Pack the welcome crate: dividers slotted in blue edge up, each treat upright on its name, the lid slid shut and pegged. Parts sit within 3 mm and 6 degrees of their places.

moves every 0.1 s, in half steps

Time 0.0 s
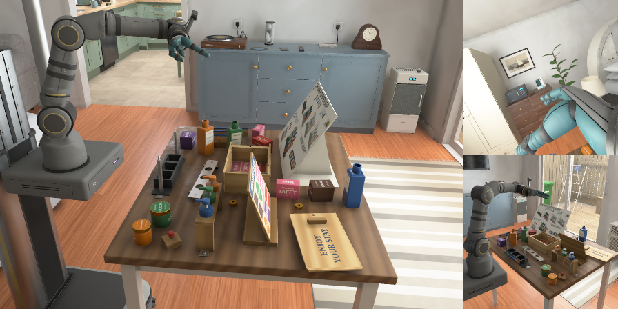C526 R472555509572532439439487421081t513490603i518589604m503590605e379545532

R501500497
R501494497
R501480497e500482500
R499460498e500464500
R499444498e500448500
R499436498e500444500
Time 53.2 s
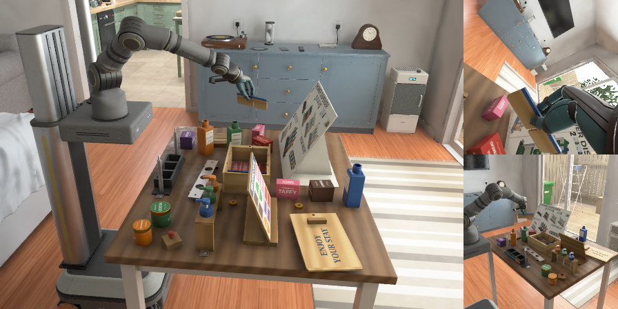C526 R514618613535594503552478582000t513533604i519545606m504545605e417551568

B500489500
B500475499
B500461499
B500449498
B499441498
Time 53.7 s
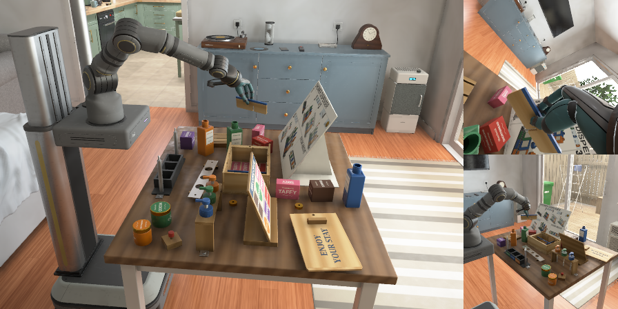C526 R513618599535594503553478582000t513533604i519545606m504545605e416551553

B499436498
B499434498
B500436498
R500500500 B500441498
B500450499
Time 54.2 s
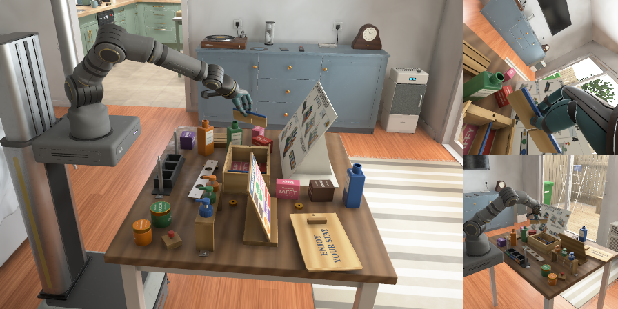C526 R510618565535594503553478582000t513533604i519545606m504545605e412551521

B500462499
B500475499
hold
hold
R499500504498500501500
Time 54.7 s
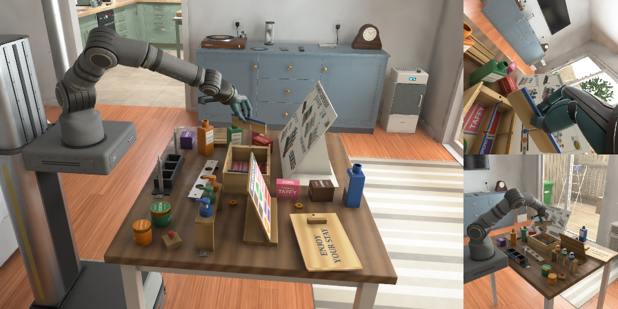C526 R509618554535594503554478581000t513533604i519545606m504545605e411551509

hold
hold
hold
hold
R500516500496490493500
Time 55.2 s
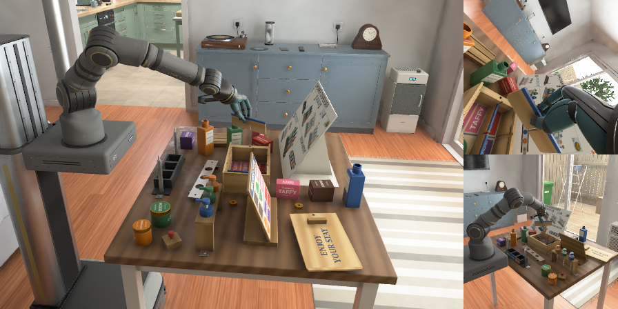C526 R509618554534594502553478582000t513533604i519545606m504545605e411550510

R501536502491480488500
R501566502484462486500
R501586504477450492500
R503594505472444505500
R506592507472446518500
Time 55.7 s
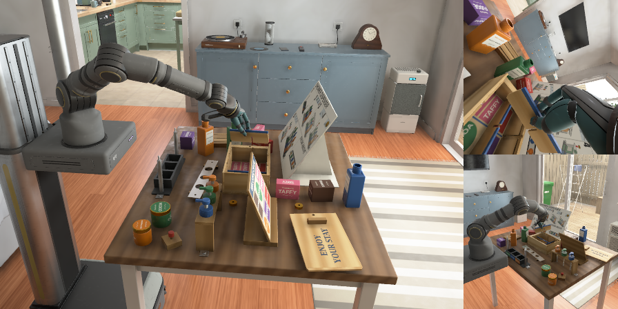C526 R510632555538592501526488596000t513533604i519545606m504545605e417560506

R505574505478456525500
R503554503483468523500
R500530500490482517500
hold
hold
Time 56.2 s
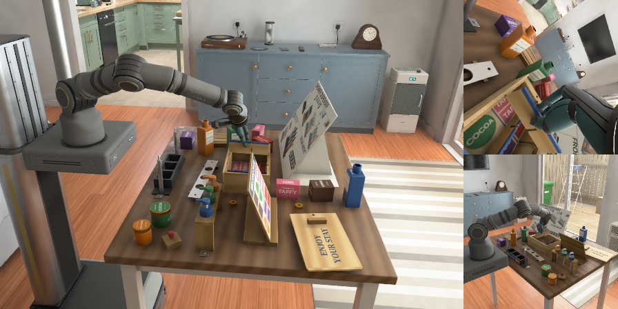C526 R510641555526597498509500600000t513533604i519545606m504545605e427569512

hold
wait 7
R500500500502498499500
R500500500508496498500
R502502499514492498500
R502502499516490498500
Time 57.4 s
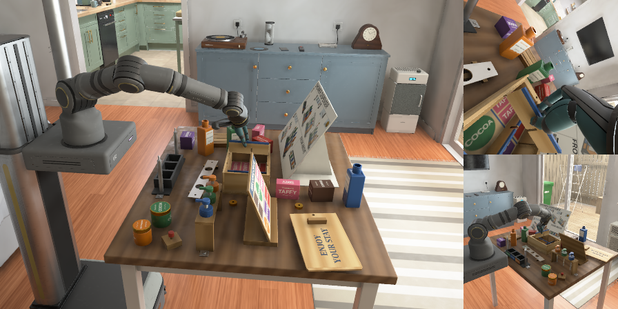C526 R510641556526596501507497600000t513533604i519545606m504545605e427570511

R502506499514492498500
R500508500
R500510500506498498500
R500514500
R500514500
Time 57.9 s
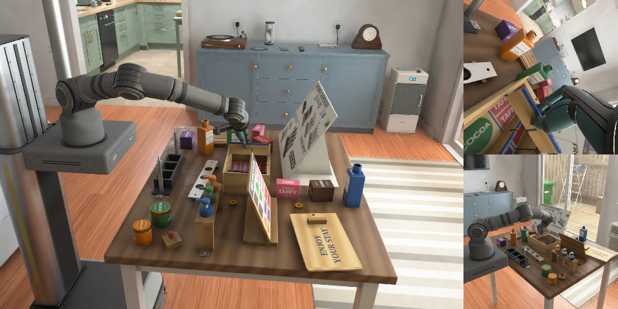C526 R510643556527596509503490599000t513533604i519545606m504545605e427574509

R500514500
R499514498
R499514498
R499514498
R500514500
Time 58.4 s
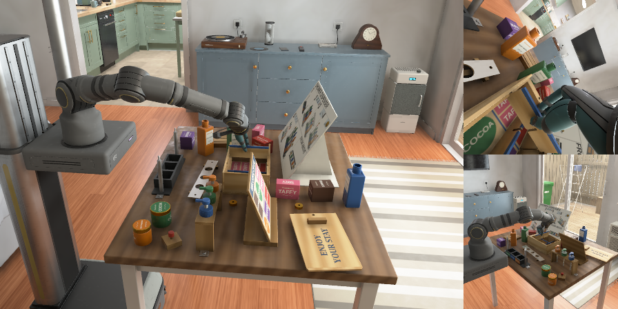C526 R510646556527596509503490599000t513533604i519545606m504545605e428576509

R500514500
R500514500
R500516500
R498516501
R500514500
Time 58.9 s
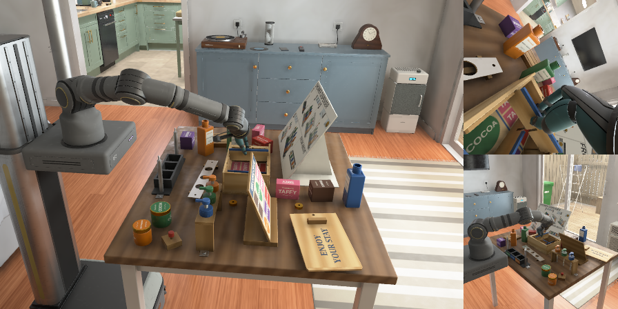C526 R510650556527596509503490599000t514533604i519545606m504545605e428578509

R500514500
R500514500
R500514500
R500514500
R500514500
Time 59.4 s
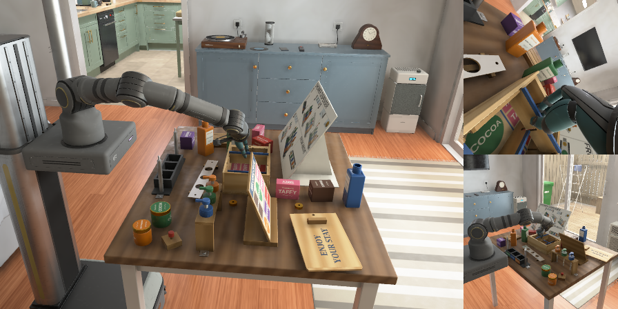C526 R510653556527596509503490599000t514533604i519545606m504545605e429580509

R500514500
R499514498
R499514498
R500516500
R500516500
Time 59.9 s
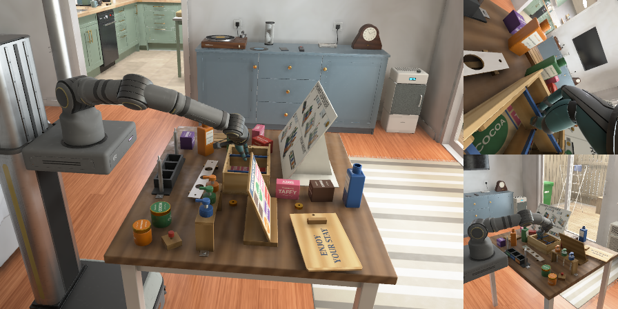C526 R510656556527596509503490599000t514533604i519545606m504545605e429582509

R500514500
R498514499
R500514500
R498514501
R500516500
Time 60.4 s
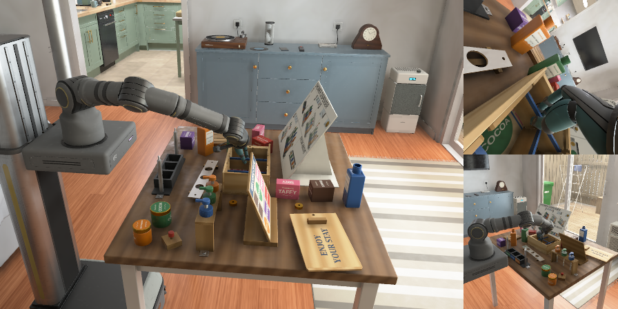C526 R510659556527596509503490599000t514533604i519545606m504545605e430584510

R500516500
R500514500
R500510500
hold
hold
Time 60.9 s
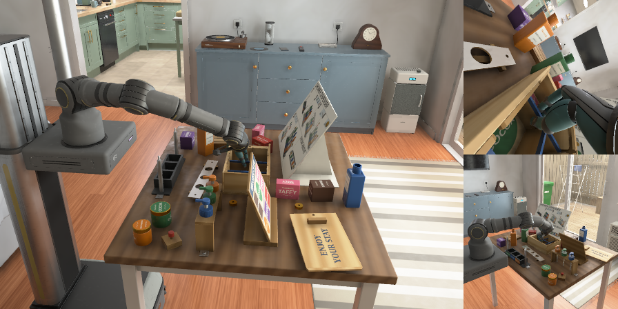C526 R510662556527596509503490599000t514533604i519545606m504545605e430585510

hold
Rt501506498i500497499m500498499
Rt500501500i500499500m500499500
Rt500499500i500501500m500501500
Rt500499500i500502500m500502500
Rt500498500i500502500m500503500
Rt500498500i500503500m500503500
Rt500495500i500507500m500505500
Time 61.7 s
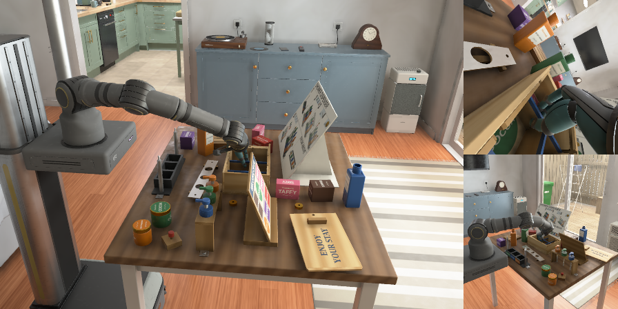C526 R510662556527596509503490599007t513529604i519548606m504549605e430585510

Ri499506499
Rt500498500i499504499
Ri499501500
hold
Rm499501500
R499490498
R499470498
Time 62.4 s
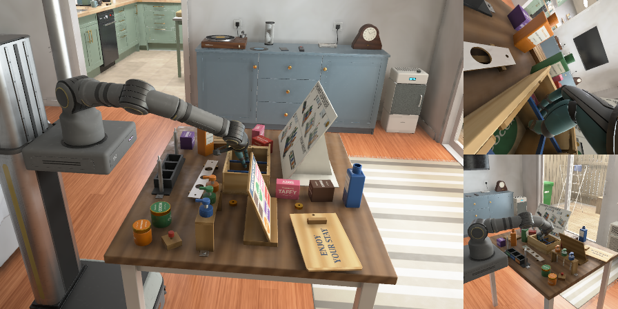C526 R510661556527596509503490599014t513526604i518553606m503553605e430585510

R499442498
R500416500
R500406500
R500414500
R500434500
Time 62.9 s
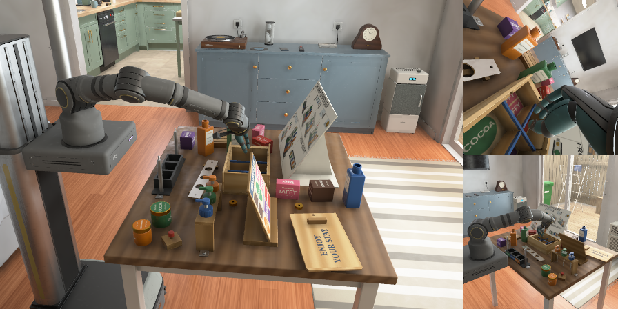C526 R510645556527596509504490599014t513526604i518553606m503553605e428576509

hold
hold
hold
hold
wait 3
R481498476500510500500t499496500i500504499m500504500
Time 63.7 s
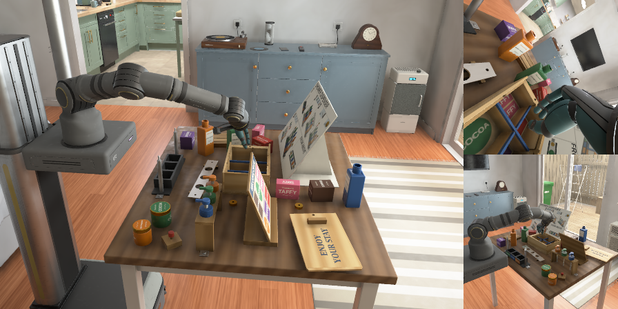C526 R510642556527596509504490599014t513526604i518553606m503553605e427574509

R461498453502520499500t499490500i500509499m500509500
R433498418504534499500t500485500i500514500m500514500
R412498395506544498500t500482500i500517500m500517500
R398498380508550498500t500482500i500518500m500518500
R391498372508554500500t500481500i500518500m500518500
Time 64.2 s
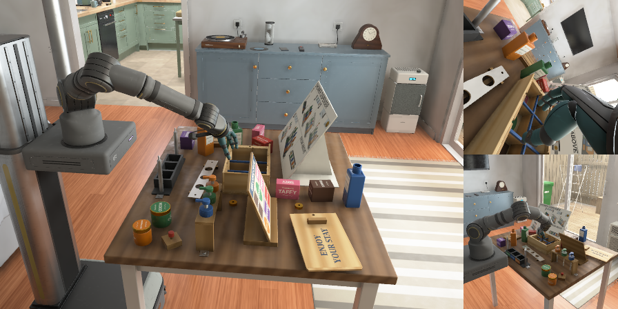C526 R495642538531595504529486595059t513504605i518576606m503575606e411564496

R390500372509554504500t500485499i500511500m500514499
R391500372510554506500i500508499
R391500372511554510500
R393500369512554513500i500502500
R395500370511554518500
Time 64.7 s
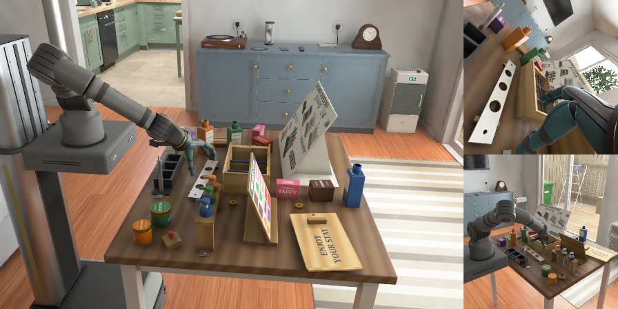C526 R472642511527596500564482575081t513492604i518587605m503586605e383558488

R400500373511552524500
R407502382509550527500
R413506391508546529500
R421518399506544530500
R428532407503540528500
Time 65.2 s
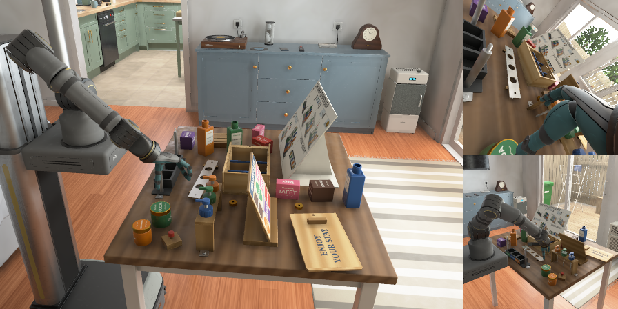C526 R453643488508600500587493548081t513492604i518586605m503586605e370550492

R446546428502530522500
R464552452500520515500
R483540475
hold
hold
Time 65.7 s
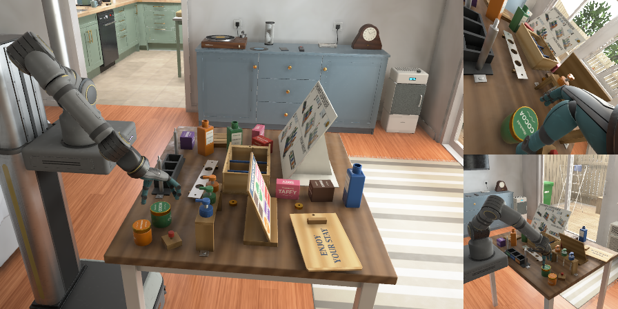C526 R446651480500600500593500538081t513492604i518586605m503586605e371552491

R500502500
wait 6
R502498501
hold
hold
R502516499t500508501i500496500m501494501
R502530499
R502544499i500496499m500494500
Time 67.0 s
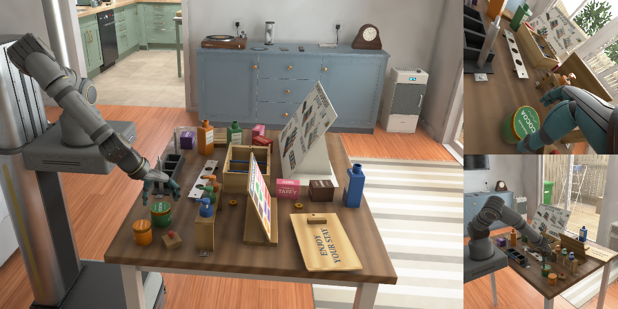C526 R447653480500600500593500538072t513498605i518582606m504582605e371553490

R502544499t500504500i500496500m500495500
R501534502t500503500i500495500m500495500
Rt500503500i500494500m500495500
Rt500504500i500495500m500495500
Ri500495500m500495500
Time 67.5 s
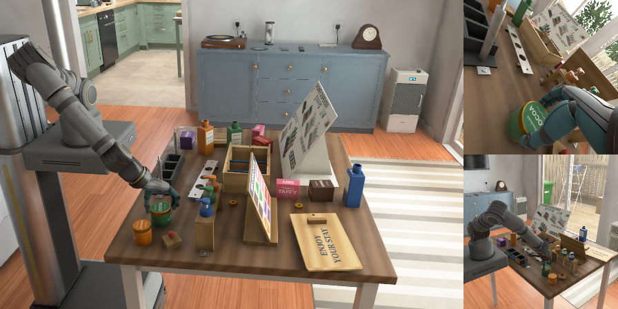C526 R447659480500600500593500538060t513503605i518575605m504575605e372557487

Rt500499500i500494500m500495500
Ri500499500m500495500
Rt500501500i500499500m500500499
Rt500508500i500498500m500500499
Rt501512500i500494500m500499500
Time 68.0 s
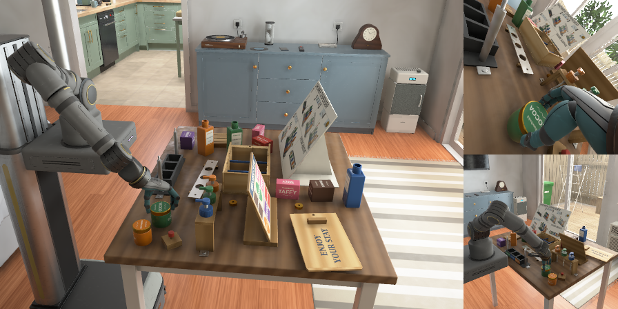C526 R447659480500600500593500538056t513504605i518572605m504572605e372557487

Rt501512500i500493500m500497500
Rt501511500i500492500m500496500
Ri500491500m500495500
hold
Rt500512500m500496500
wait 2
R502474499t501511500i499494500m500497500
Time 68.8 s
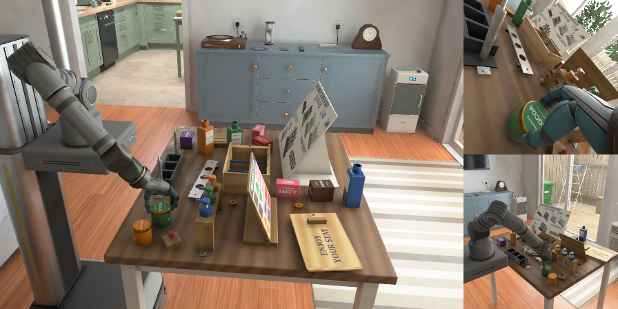C526 R447659480500600500593500538054t512504605i518571605m503570605e372557487

R502444499t501510500m500498500
R502408499t501509500
R502384501t501508500
R505364505i500494500
R512358515
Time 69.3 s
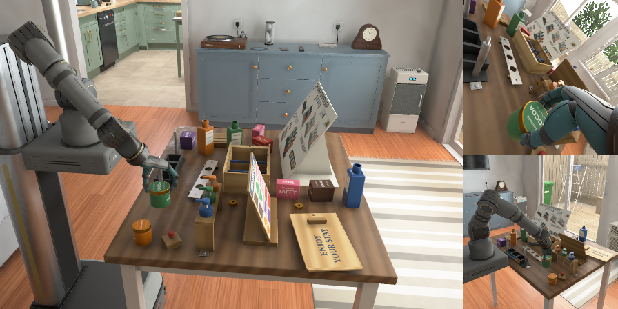C526 R447639480500600499593500538054t513504605i518572606m503571606e370546496

R530364535499496498500t500508500i500495500
R551380559499492496500
R572410584498488492500
R587442603500486492500t500507500
R597470615498484492500
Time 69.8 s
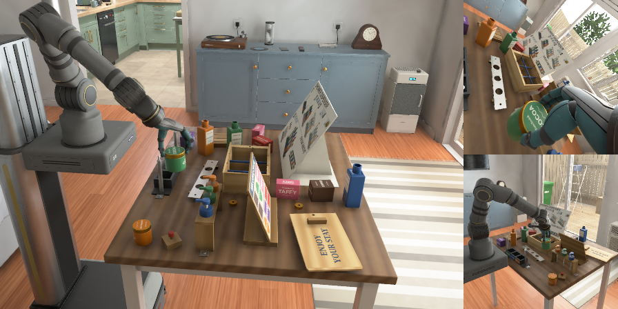C526 R459618495504600498590497543055t513504605i518572606m503571606e372536510

R602488620498484492500
R607496623498484494500
R608500625499484496500
R609500624500484500500
R608500625501484502500
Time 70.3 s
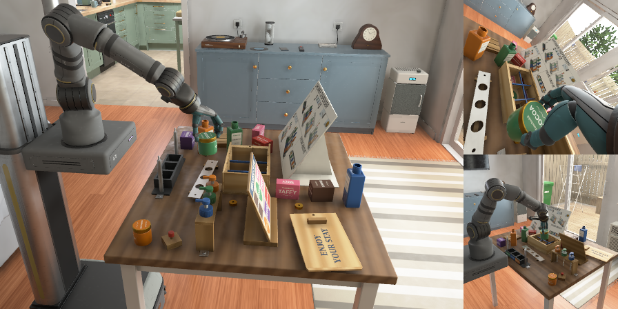C526 R481618519506600498584496554055t513504605i518572606m503571606e386537511

R602502618501486504500
R595506609502486506500
R586520597502488506500
R579536589502488506500
R568562575502490506500
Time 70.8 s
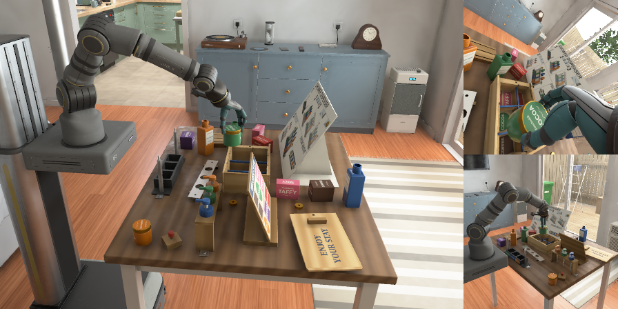C526 R500621541502600500579499561055t513504605i518572606m503571606e406543515

R553580560501492504500
R533586539
R518576520500498500500
R506550507
R502526501
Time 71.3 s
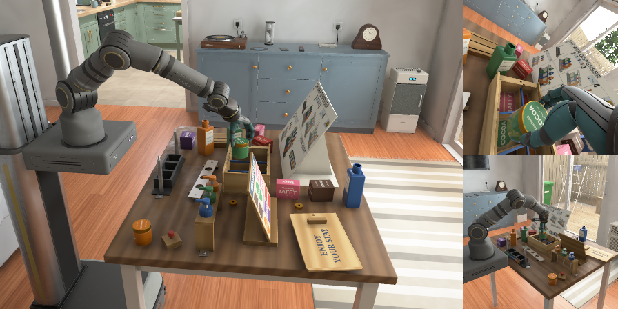C526 R506636547500600500577500564055t513504605i518572606m503571606e418553516

hold
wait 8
R498498499
hold
hold
hold
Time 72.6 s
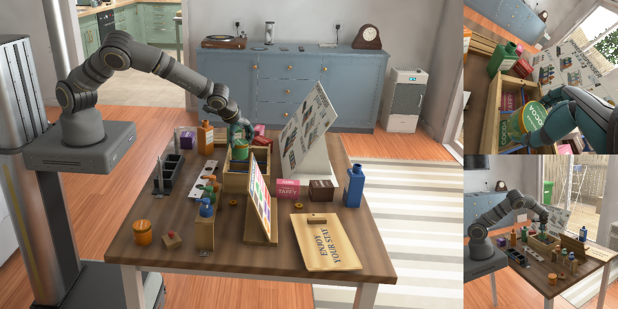C526 R505637547500600500577500564055t513504605i518572606m503571606e419554515

hold
R499500496498500501500
R500502494
R501510496498498501500
R501518498
R500526500
R498528499
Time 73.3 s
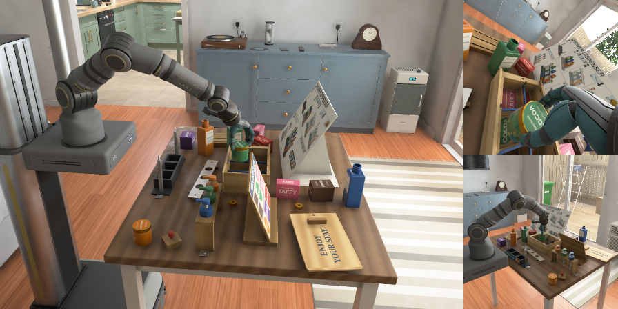C526 R506639547500600499577501564055t513504605i518572606m503571606e420555515

R496524499
R496522499
R496520499
R496520499
R498520499
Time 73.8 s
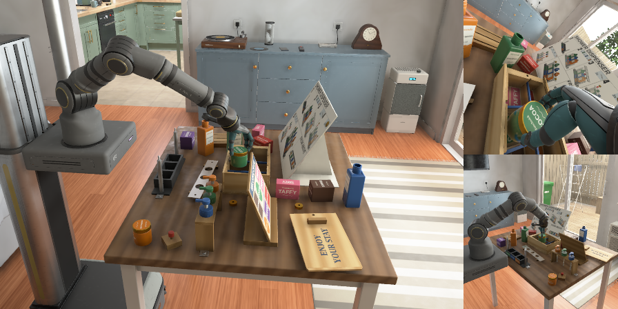C526 R505644547500600499577501564055t513504605i518572606m503571606e421557514

R500522500
R500528500t499508500i499495500m501498499
R500536500
R501542498
R501544498
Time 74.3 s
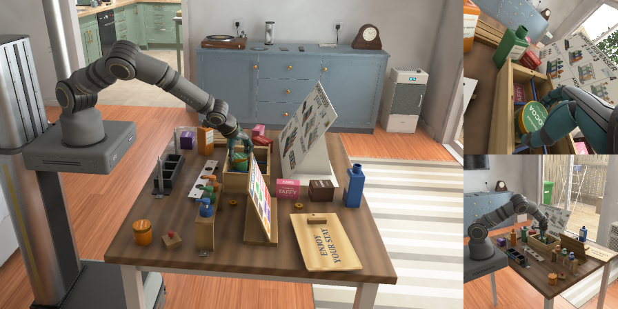C526 R505651547500600499577501564055t512504605i517572606m504571605e423561513

R500538500
R500530500
R500516500
hold
hold
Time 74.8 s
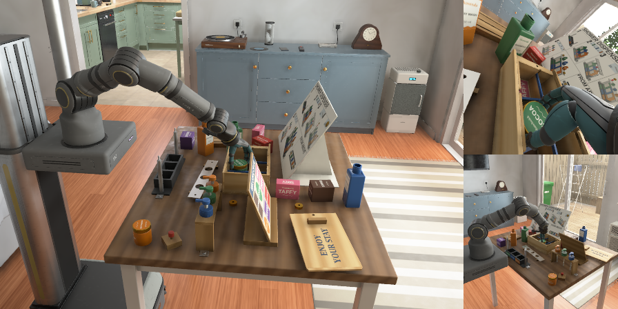C526 R505657547500600499577501564055t512504605i517572606m504571605e425564513

hold
Rt500496500i500503500m500503500
Rm500504500
Rt500495500i500504500m500504500
Ri500502500m500501500
R500500500t500499500
Rt500502500
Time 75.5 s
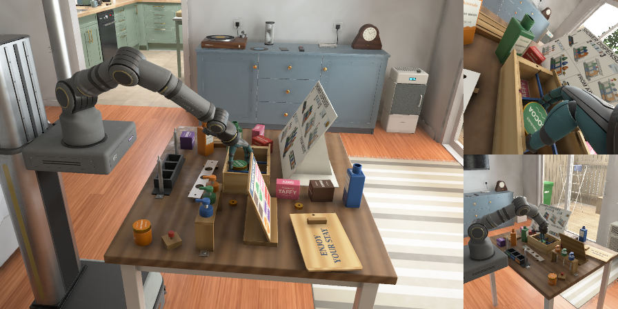C526 R505657547500600499577501564062t512500605i517576606m504575605e425564513

hold
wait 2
R499482498
R499464498
R500440500
R500430500
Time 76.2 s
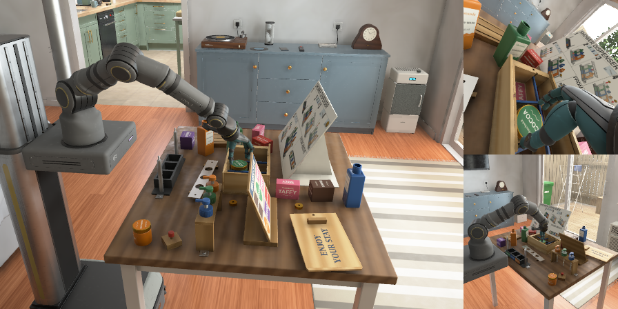C526 R505651547500600499577501564061t512501605i517576606m504575605e423562513

R500432500
R499446498
R499466498
hold
hold
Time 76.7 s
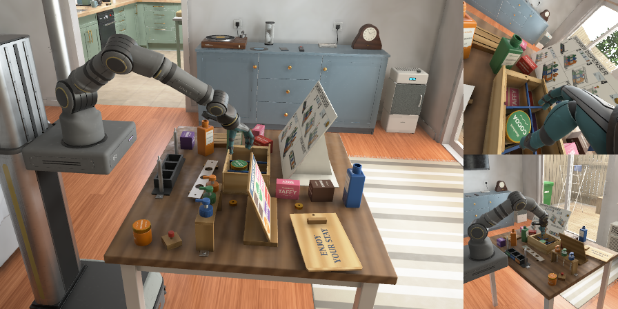C526 R505642547500600499577501564061t512501605i517576606m504575605e420556515

R500498500
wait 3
R499520498t501498500i500504500m500505500
R499538498502502499500
R499552496
R499550498
